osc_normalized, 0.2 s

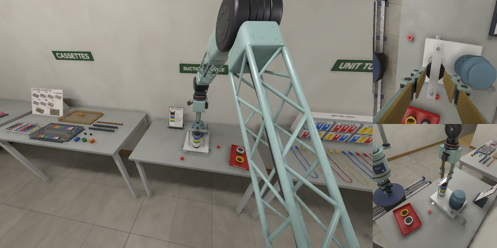R 858 263 249, 0 0 -100, 100 0 0, 46. Camera 66 224 834, 80 13 -58, 16 -99 0

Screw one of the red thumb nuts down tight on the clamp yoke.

[0.004, -0.180, 0.103, 0.000, -0.004, 0.078, 0.47]
